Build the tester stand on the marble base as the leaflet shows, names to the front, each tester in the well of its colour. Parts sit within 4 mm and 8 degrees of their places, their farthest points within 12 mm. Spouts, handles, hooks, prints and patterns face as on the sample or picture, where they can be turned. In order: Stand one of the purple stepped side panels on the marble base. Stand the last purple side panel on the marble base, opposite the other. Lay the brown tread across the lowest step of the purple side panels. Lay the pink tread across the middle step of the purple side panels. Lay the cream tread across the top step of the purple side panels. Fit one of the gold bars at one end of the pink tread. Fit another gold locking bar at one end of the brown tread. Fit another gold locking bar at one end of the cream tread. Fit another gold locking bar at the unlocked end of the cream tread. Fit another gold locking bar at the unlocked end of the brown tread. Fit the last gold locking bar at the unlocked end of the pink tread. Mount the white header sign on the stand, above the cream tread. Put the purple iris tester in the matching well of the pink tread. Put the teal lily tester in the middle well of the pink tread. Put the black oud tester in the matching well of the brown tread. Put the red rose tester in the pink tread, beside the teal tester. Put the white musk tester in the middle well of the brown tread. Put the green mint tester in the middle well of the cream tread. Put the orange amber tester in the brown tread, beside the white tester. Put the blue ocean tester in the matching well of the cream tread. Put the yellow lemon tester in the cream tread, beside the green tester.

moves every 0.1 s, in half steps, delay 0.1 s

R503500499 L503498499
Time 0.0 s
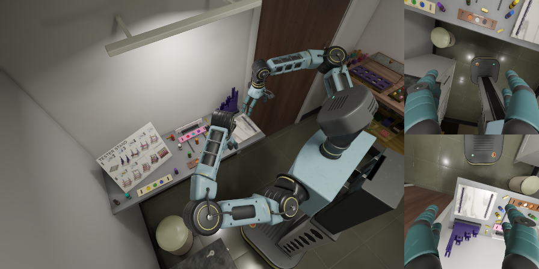C554 R551694431500600500426500432111t519434631i519566631m481566631r481434631e628639437 L505685354500600500574500568112t519566631i519434631m481434631r481566631e486644281

B502502496
B507506484
B513512468
R497500501 B519517454
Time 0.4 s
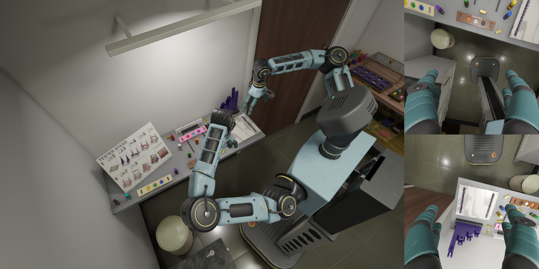C554 R554694433500600500423500436111t519434631i519566631m481566631r481434631e629639436 L503684359500600500577500564112t519566631i519434631m481434631r481566631e480644288

L496502500 B524521443
B528524435
L501500498 B531526430
B531525429
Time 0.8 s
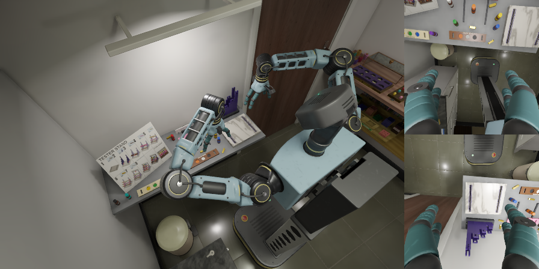C554 R559694443500600500412500452111t519434631i519566631m481566631r481434631e635639432 L496685380500600500587500549112t519566631i519434631m481434631r481566631e461644314

B529524433
B525522440
B521518450
B516513463
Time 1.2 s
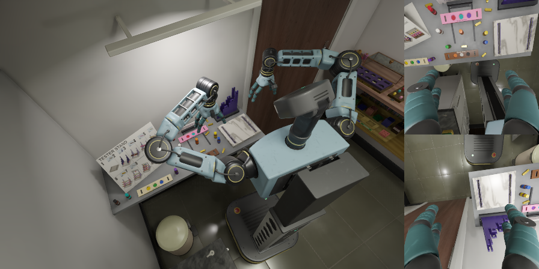C554 R567694452500600500405500468111t519434631i519566631m481566631r481434631e640639426 L493685401500600500595500532112t519566631i519434631m481434631r481566631e447644342

B509508479
hold
hold
hold
